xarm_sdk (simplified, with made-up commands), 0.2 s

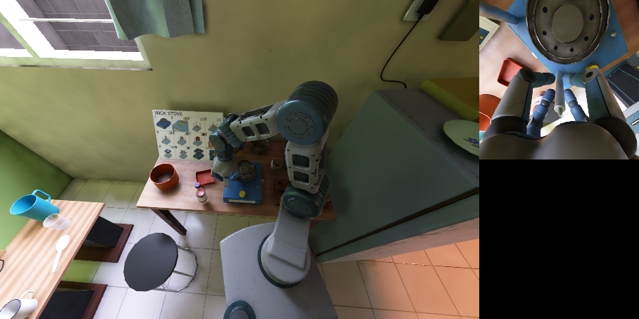R 408 129 127, 0 0 -100, -99 14 0, 27, tips 0 -23 158, 23 0 157, 0 23 157, -23 0 157. Base. Head -11 52. Camera 14 149 773, 60 -12 -79, -19 -98 0
arm.set_servo_cartesian([408.2, 129.4, 126.7, 179.8, 0.2, -97.8])
arm.set_gripper_position(145)
arm.move_thumb(0.0, -22.9, 157.7)
arm.move_index(22.7, 0.0, 157.3)
arm.move_middle(0.0, 23.4, 157.1)
arm.move_ring(-23.1, 0.0, 157.2)
base.move(0.0, 0.0, 0.0)
head.move(-11.0, 52.3)

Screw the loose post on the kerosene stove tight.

arm.set_servo_cartesian([408.2, 129.3, 126.9, 180.2, 0.0, -69.3])
arm.set_gripper_position(147)
arm.move_thumb(0.0, -23.6, 156.9)
arm.move_index(22.8, 0.0, 157.3)
arm.move_middle(0.0, 23.7, 156.5)
arm.move_ring(-23.5, 0.0, 156.5)
head.move(-10.9, 52.2)
